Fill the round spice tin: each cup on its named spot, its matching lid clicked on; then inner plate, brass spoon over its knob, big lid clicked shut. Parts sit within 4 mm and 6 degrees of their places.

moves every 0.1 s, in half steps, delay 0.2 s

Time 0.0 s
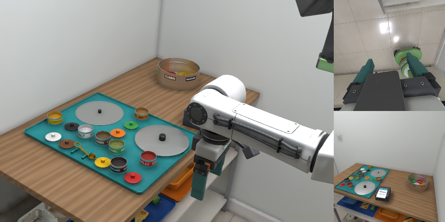C530 R542650436500600500547500588094e604588382

hold
B501500500
B503498500
B507497499
B511496498
B514494498
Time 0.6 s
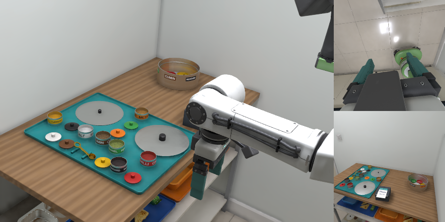C530 R541650438500600500547500588094e603588383

B517492498
B520491498
B523490498
B526488497
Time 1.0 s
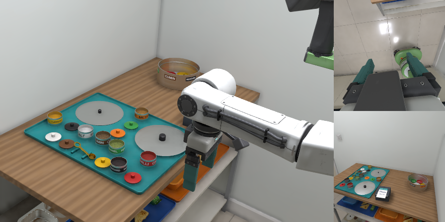C530 R536650445500600500548500588094e598588390

B529487496
B532486496
B534485496
B536484496
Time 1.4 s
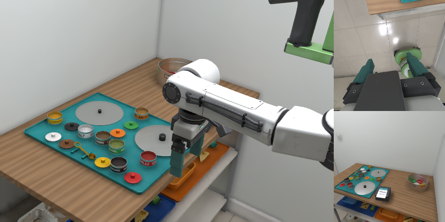C530 R528650458500600500549500587094e589588402

B538483496
B540482495
B542482495
B543482495
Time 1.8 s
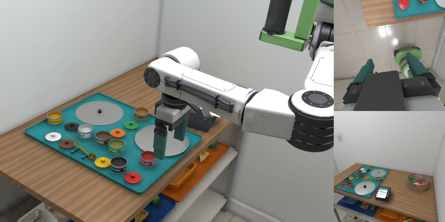C530 R517650474500600500550500587094e578588419

B543481495
B543480495
B544480495
B545481494
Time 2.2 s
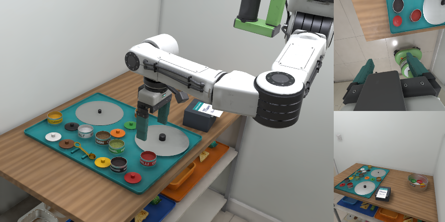C530 R505650494500600500551500586094e565588437

R500500500 B544481494
B543481495
B542481495
B541481495
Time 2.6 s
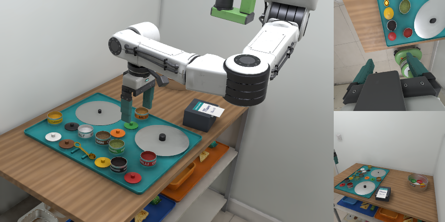C530 R494650514500600500553500585094e552588456

B540482495
B538483496
B537484496
B535485496
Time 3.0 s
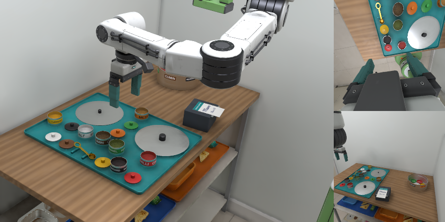C530 R483650532500600500554500584094e541588473

B532486496
B529487496
B526488497
B524490497
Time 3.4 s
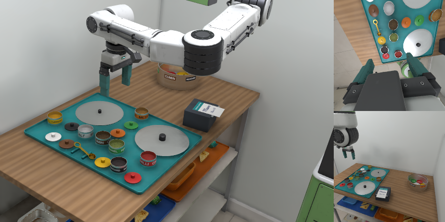C530 R475650547500600500555500584094e532588488

B521491498
B517492498
B514494498
B511496499
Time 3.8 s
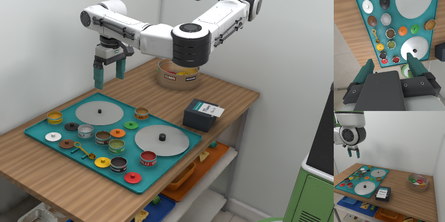C530 R469650557500600500555500583094e526588497

B507497499
hold
hold
hold
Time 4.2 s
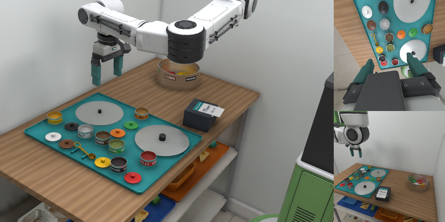C530 R468650561500600500556500583094e524588500

hold
hold
R500502500500500500478
R493516505
R484534510
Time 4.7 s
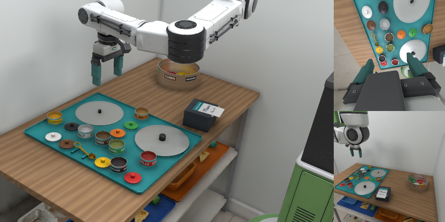C530 R468650560500600500556500583094e524588500

R473562516
R463584522
R457596526e463552535
R455598525e464550538
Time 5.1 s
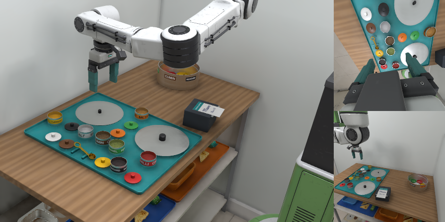C530 R462662563501600500556500583080e519596504

R456600523e467552542
R458602522e468552544
R461600521
R465596521
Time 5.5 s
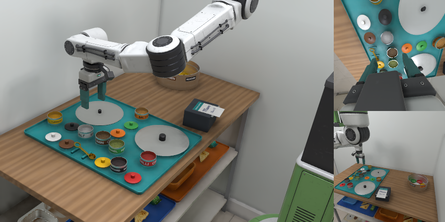C530 R453684568501600500556500583072e511606513

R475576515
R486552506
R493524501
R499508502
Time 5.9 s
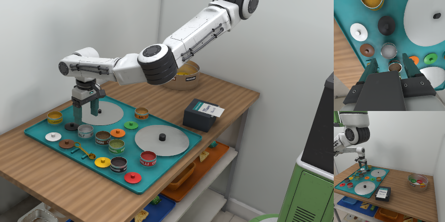C530 R448700571501600500556500583072e508616521

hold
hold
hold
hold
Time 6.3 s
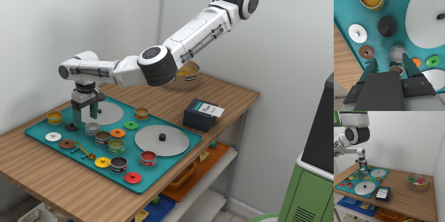C530 R447701572500600500556500583072e508616522

R509500509
R518502518
R526512524
R525520526e503510504
R516530517e501512507
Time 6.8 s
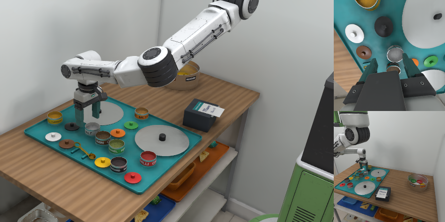C530 R451702575500600500556500583072e509617522

R506534505
R502530501
R500522500
hold
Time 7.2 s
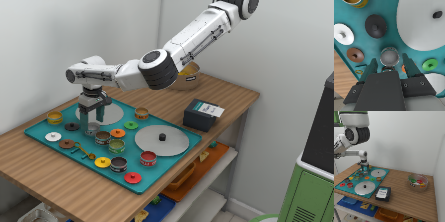C530 R453709577500600500556500583072e509620524

hold
R500500500
R500500500500500500473
hold
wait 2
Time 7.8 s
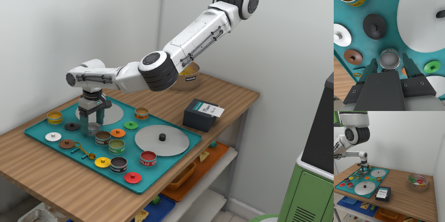C530 R453710577500600500556500583072e509621524

hold
hold
hold
hold
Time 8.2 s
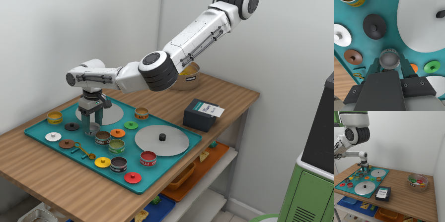C530 R453710577500600500556500583055e509621524

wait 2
R501480503
R505458507
R518436527
R531424551e486466491
R543430572500500500500e479472503
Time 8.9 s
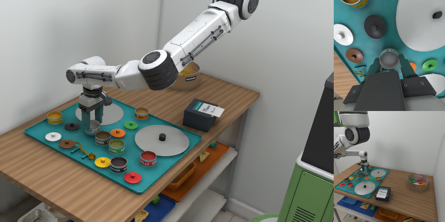C530 R453705578500600500556500583055e509618522

R552446585e476488517
R560464593e475502530
R560474598e469508541
R560482598e468514549
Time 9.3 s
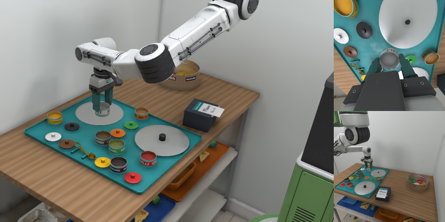C530 R463692593500600500556500583055e504615525

R560486598e466518557
R561492598e467520564
R561496598e470524572
R561498598e471524579
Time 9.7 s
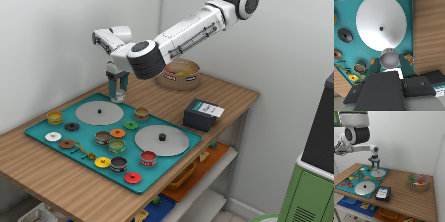C530 R476688614500600500556500583055e497618537

R561498598e473524584
R561500598e476524591
R561500598e481524595
R561498598e486522598
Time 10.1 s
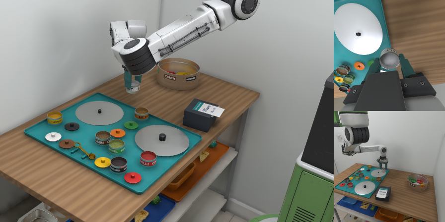C530 R488688635500600500556500583055e491623555

R561498598e492518600
R560498598e496514605
R561500598e502514606
R561500598e509512606
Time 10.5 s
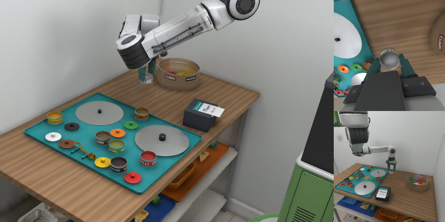C530 R501688655500600500556500583055e489627577

R561498598e513506606
R560498598e519502607
R560498598e525498605
R561500598e532496604
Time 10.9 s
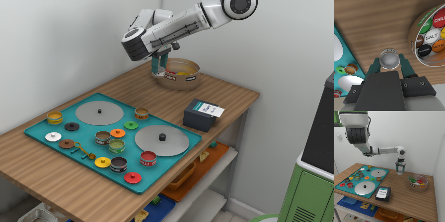C530 R514688676500600499556500583055e492629600

R561500598e536492604
R560498598e543488600
R556498591e546484593
R545498573e539484572
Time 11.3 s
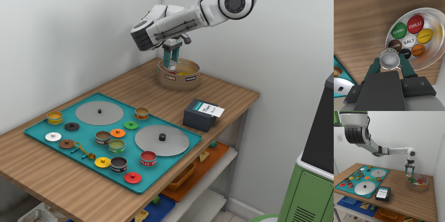C530 R527688697500600499556501583055e499627622

R529498550
R512498526
hold
R500498500
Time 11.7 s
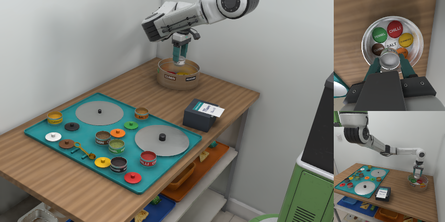C530 R536688710500600500556500583055e506625634

hold
hold
R499512502
R499528502
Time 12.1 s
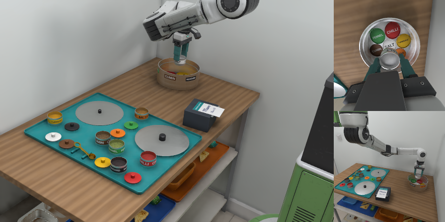C530 R536688711500600500556500583055e506625634

R501546503
R500558500
R500564500
R500560500
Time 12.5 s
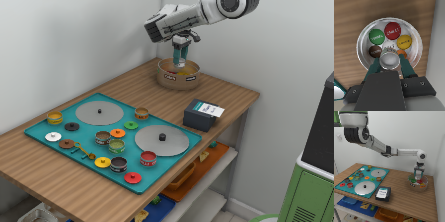C530 R536695711500600500556500583055e509628634

R500552500
R500542500e510510503
R500528500
R500516500500500500510
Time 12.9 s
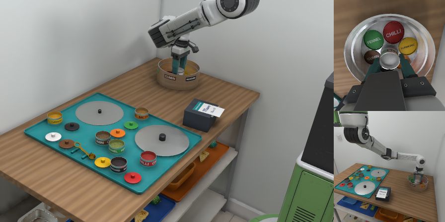C530 R536707711500600500556500583055e512632634

R500508500500500500507
hold
hold
hold
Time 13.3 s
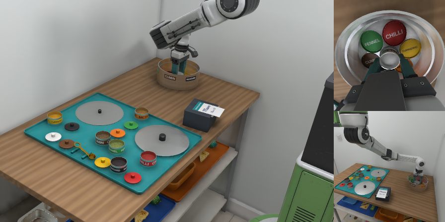C530 R536711711500600500556500583060e513633634

hold
hold
hold
R501482498
R499460493
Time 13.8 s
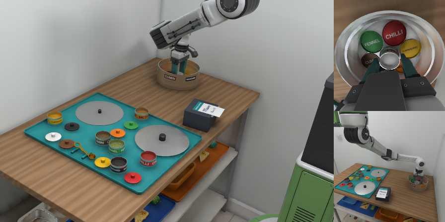C530 R536711711500600500556500583062e513633634

R495434473
R491424449500502500510e451486454
R486440422e446494432
R485464402500504500500e451506412
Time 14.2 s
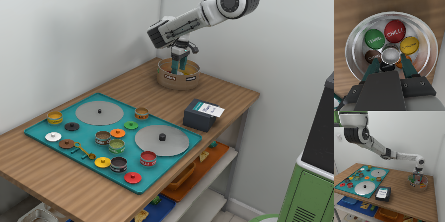C530 R535701708500600500556500583062e506631628

R484486390498504499500e459516400
R481496387498504499500e465516397
R481500387498504499500e472514393
R482500385498504499500e477508391
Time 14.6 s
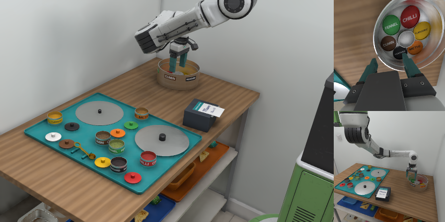C530 R532694687500600501558499581072e497633608

R484500386498504499500e481502391
R483502388498504499500e485496388
R481500387498506499500e489490388
R481500387e493482386
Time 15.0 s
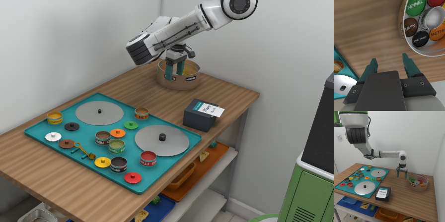C530 R528694664500600501560499580072e493633585

R481500387497504501500e497474386
R481502387498504499500e503466384
R481502387498504499500
R481500387498504499500
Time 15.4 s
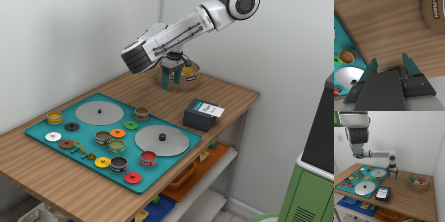C530 R524694640500600501563500578072e492628560

R483498388500506500500
R481500387
R481500387498504499500
R482500389498504499500e540424399
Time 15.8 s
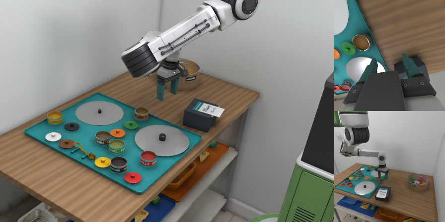C530 R520694616500600501566499575072e498618535

R482500389500504500500
R481500387500504500500
R483500388498504499500
R482500389498504499500
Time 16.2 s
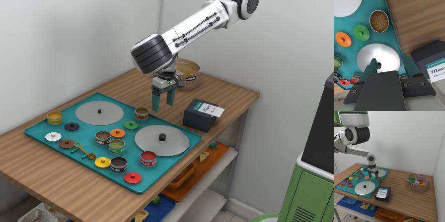C530 R516694593500600501568500574072e508601514

R480502388500504500500
R480504388500504500500e573436446
R480506388500504500500e598466445
R482508389500504500500e616492447
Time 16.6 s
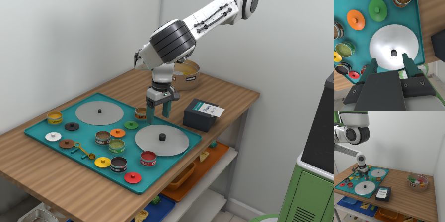C530 R512695569500600500570500571072e522586501

R484514390499506502500e621512456
R485520397e612528470
R487524425500504500500e583538484
R493524454e543526494
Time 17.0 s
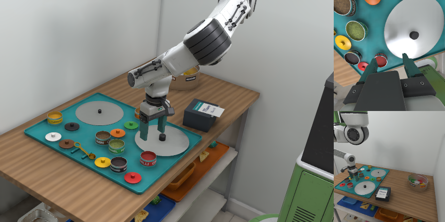C530 R509697546500600500572500569072e546587492

R496518480e514512498
Re503502499
hold
hold
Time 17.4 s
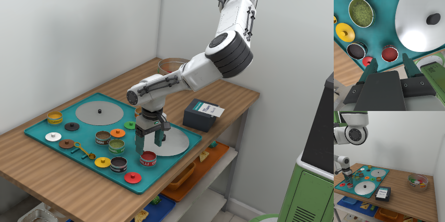C530 R507701537500600500573500568072e552590491

hold
hold
R499498502
hold
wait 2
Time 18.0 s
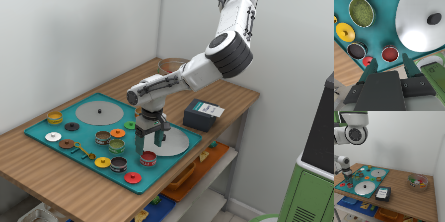C530 R507701538500600500573500568072e551590491

R501510503
R503522504
R503534504
R502540501e510544507
R500534500e520544505
